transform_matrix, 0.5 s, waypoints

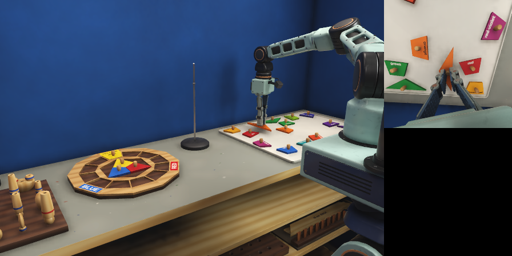R 629 -225 53, 0 1 -100, -33 94 1, 11. Base. Camera -357 744 448, 81 -51 -30, -53 -85 -2
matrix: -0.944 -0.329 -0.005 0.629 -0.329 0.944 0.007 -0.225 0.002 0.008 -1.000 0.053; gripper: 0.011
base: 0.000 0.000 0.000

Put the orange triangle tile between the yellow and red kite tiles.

matrix: -0.942 -0.335 -0.001 0.562 -0.335 0.942 0.004 -0.124 -0.001 0.004 -1.000 0.093; gripper: 0.001
